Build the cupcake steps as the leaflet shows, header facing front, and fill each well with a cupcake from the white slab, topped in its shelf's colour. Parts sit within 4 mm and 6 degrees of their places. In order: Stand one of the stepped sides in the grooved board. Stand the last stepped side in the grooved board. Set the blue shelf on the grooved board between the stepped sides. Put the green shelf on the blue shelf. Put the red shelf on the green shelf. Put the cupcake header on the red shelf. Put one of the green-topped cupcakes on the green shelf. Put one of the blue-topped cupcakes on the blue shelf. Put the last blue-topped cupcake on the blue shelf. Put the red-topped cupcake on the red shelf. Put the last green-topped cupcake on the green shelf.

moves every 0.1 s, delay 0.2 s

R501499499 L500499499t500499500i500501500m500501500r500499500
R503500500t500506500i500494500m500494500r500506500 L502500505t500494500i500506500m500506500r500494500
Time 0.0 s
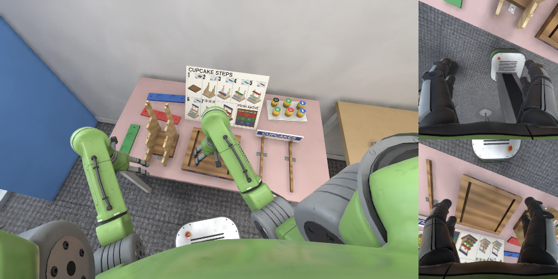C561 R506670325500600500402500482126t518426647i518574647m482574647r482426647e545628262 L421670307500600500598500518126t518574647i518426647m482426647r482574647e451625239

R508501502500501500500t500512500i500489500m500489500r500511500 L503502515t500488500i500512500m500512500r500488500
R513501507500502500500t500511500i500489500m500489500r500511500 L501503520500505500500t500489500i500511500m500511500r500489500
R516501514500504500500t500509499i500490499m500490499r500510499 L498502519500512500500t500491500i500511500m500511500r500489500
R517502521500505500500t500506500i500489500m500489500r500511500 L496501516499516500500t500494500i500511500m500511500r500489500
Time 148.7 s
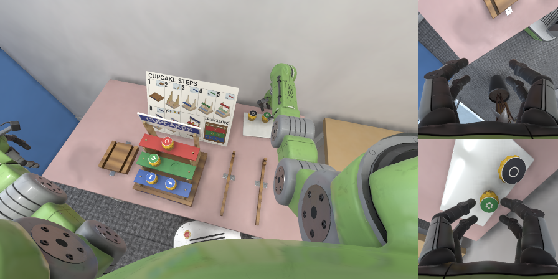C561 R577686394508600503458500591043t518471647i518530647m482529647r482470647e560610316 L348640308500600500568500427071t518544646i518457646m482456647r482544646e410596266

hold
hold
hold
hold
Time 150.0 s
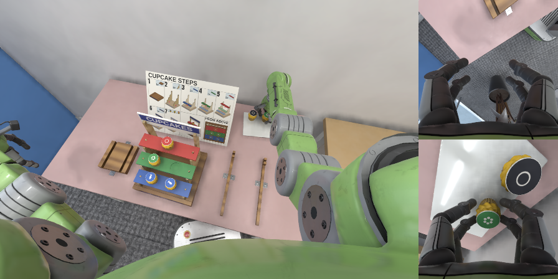C561 R577697394508600503458501591038t518473647i518527647m482527647r482473647e560611319 L348639308500600500568500427071t518544646i518457647m482456647r482544646e410596265

Rt500501500i500498500m500498500r500502500
Rt500502500i500498500m500498500r500502500
Rt500505500i500495500m500495500r500505500
Rt500505500m500495500
Rt500505500i500495500m500495500r500505500
Rt500501500i500498500m500498500r500502500
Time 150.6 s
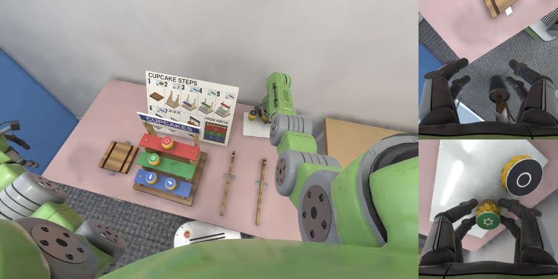C561 R577697394508600503458500591030t518477647i518523646m482523647r482477647e560611319 L348639308500600500568500427071t518544646i518457646m482456647r482544646e410596266

Rt500501500i500498500m500498500r500502500
Rt500501500r500502500
hold
R501497499i500499500m500498500
R501493499t500501500i500498500
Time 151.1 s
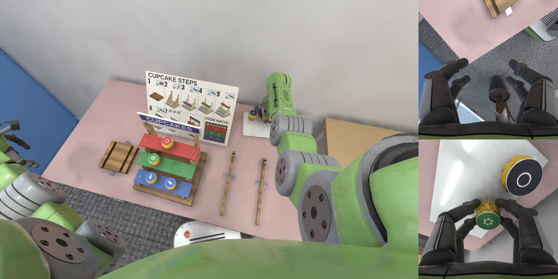C561 R577697394508600503458500591023t518480647i518520646m482520647r482480647e560611319 L348639308500600500568500427071t518544646i518457646m482456647r482544646e410596266

R500488499m500498499r500502499
R500484499m500498499
R500482498
R500483498t500501500
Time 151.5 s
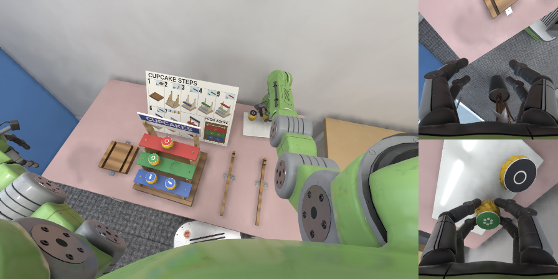C561 R577693394508600503458500591021t518481647i518518647m482518646r482481646e559611317 L348639308500600500568500427071t518544646i518457646m482456647r482544646e410596265

R501489499
hold
Rr500502500
Rm500498500
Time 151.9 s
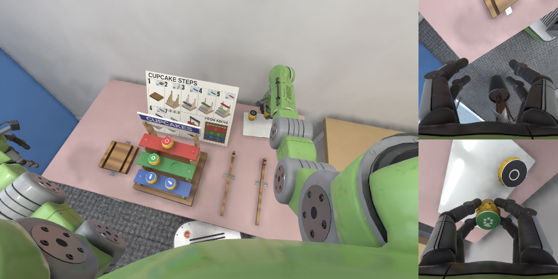C561 R577688394508600503458500591021t518481647i518518647m482518646r482481646e559611317 L348639308500600500568500427071t518544646i518457646m482456647r482544646e410596266

R499498498
R495492495t500501500i500499500
R489486491
R480481483
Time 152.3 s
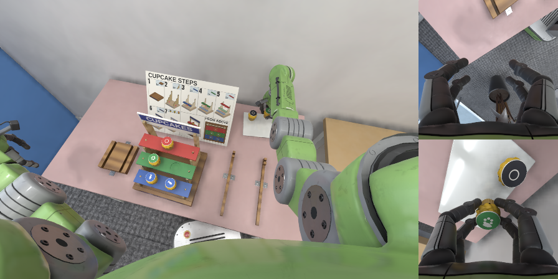C561 R576687393508600503458500591020t518482647i518518647m482518647r482482646e559611315 L348639308500600500568500427071t518544646i518457646m482456647r482544646e409596265

R472477476i500498500
R467474472t500501500e484511473
R466474470
R466476469499501500500
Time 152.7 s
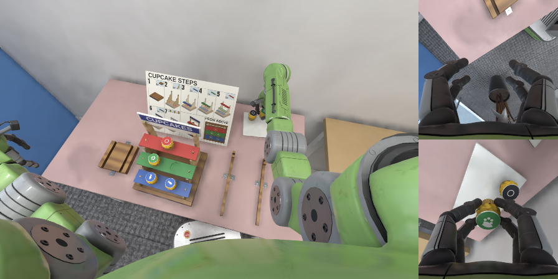C561 R564677384508600504458500591019t518482647i518517647m482517647r482482646e553616304 L348639308500600500568500427071t518544646i518457646m482456647r482544646e410596266

R466477468m500498500r500502500
R466478467
R466479466t500501500
R467480464499499501500
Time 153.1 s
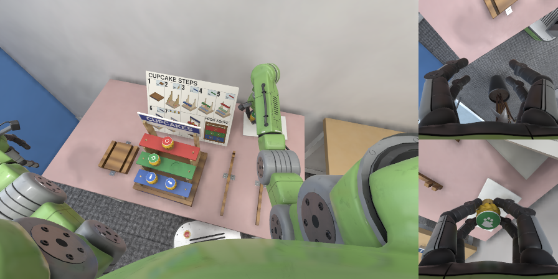C561 R548666368509600504459499591018t518482647i518517647m482517647r482483647e548618291 L348639308500600500568500427071t518544646i518457646m482456647r482544646e410596266

R468481463499498501500t500502499
R469483462498494500500i500498499
R469485461498491500500m500498499
R469487460499489501500
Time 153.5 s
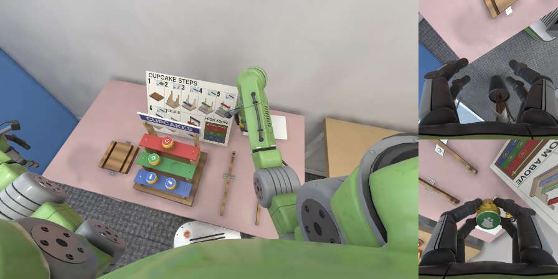C561 R535658354508600505455499589017t518484646i518517647m482517647r482483647e545615278 L348639308500600500568500427071t518544646i518457646m482456647r482544646e410596266

R469489459499488501500e501497473
R470491458498487500500e503499475
R470494457498486500500e505497475
R469496457498486501500e507497477
